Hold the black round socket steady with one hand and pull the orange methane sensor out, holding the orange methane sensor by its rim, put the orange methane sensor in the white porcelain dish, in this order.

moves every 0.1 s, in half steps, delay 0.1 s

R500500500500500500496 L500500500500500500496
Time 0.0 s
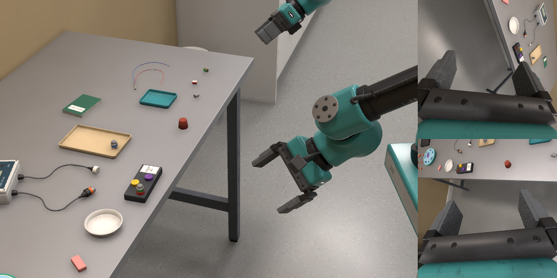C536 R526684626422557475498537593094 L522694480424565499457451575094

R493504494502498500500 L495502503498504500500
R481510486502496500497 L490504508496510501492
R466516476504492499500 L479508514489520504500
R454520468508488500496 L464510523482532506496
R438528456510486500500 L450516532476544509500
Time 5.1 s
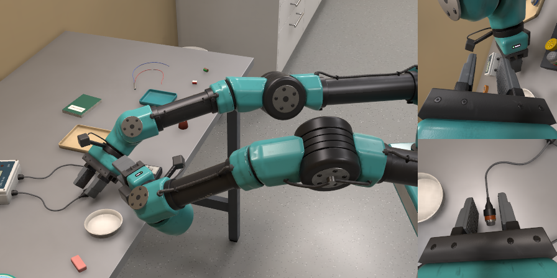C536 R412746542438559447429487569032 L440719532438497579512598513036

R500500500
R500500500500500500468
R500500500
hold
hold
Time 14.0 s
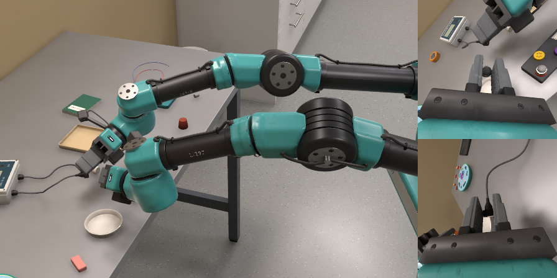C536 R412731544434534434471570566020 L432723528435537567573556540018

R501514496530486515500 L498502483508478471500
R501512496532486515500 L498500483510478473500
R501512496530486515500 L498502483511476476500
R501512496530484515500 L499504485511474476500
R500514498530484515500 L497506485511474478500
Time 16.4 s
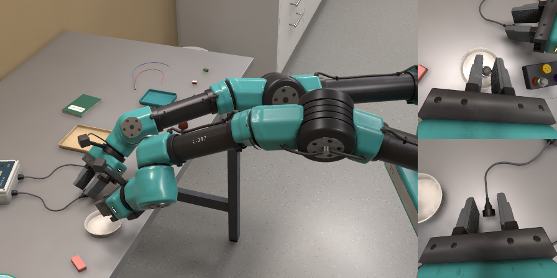C536 R412746542438558447429487569033 L430736517431559541551500586018

R510486508505502495500
R520472519508504490500
R529458527512504484500
R531442525514508481500
R527434518517512479500
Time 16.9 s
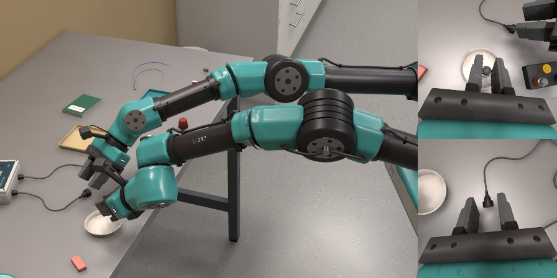C536 R416740546442565452429488570033 L430736517431559541551500586018

R514434503514514481500
R500444492512514484500
R493462486508512490500
R494478490506508493500
R497490495
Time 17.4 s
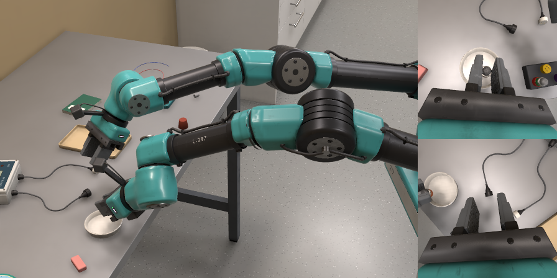C536 R419725547448579467436490576033 L430736517431559541551500586018

hold
R500500500
hold
hold
L500508500
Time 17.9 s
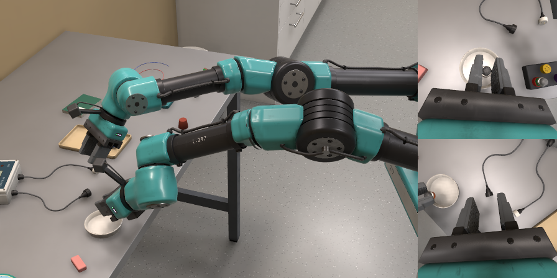C536 R419723546449580468437490577033 L430736517431559541551500586018

L500518500
L498530498
L498538498
L500534500
L500522500
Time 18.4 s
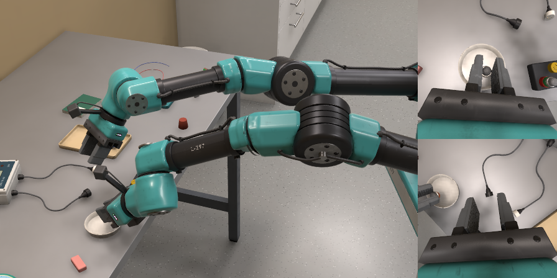C536 R419723546449580468437490577033 L430742517431559541551500586018

L500510498
hold
L500500500
hold
L500500500500500500517
hold
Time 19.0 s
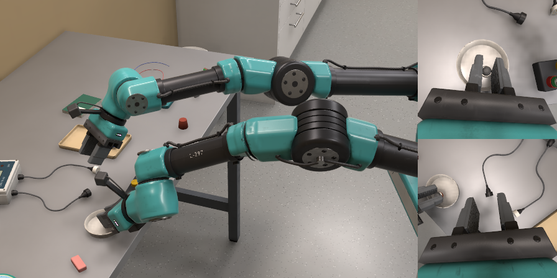C536 R419723546449580468437490577033 L430745517431559541551500586018

hold
hold
hold
L500494500498500498500
L500486500497500495500
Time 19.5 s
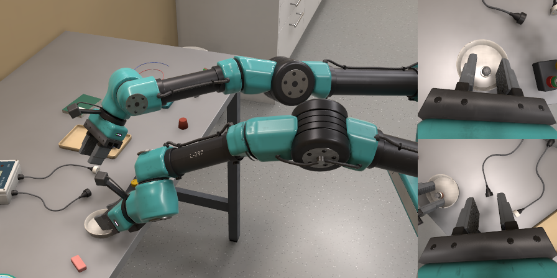C536 R419723546449580468437490577033 L430745517431559541551500586035

L502472500494500489500
L504460499489500483500
L511440496486500479500
L518430494485498476500
L525432489486498481500
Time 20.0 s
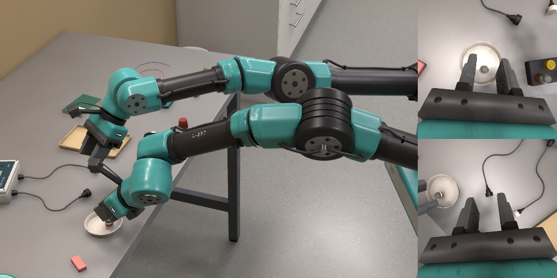C536 R419723546449580468437490577033 L432736517439570537552500586035

L527446489491498486500
L523462491494500490500
L513478495497500493500
L506492499
L502496500
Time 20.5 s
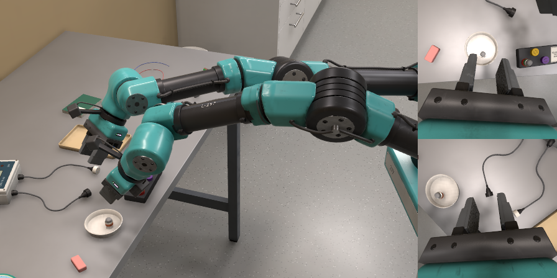C536 R419723546449580468437490577033 L437723514448580531551500586035

hold
hold
hold
hold
hold
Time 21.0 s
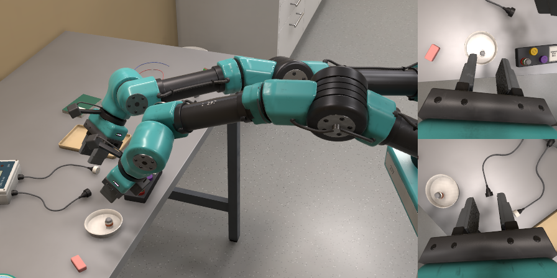C536 R419723546449580468437490577033 L438722514448580531551500586035

hold
hold
hold
hold
hold
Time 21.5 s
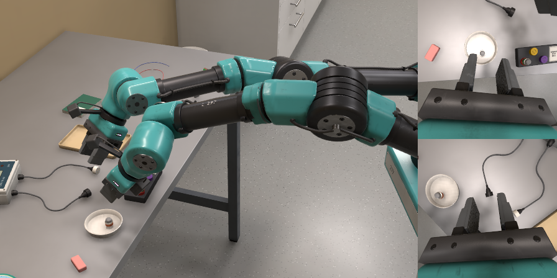C536 R419723546449580468437490577033 L438722514448580531551500586035

done
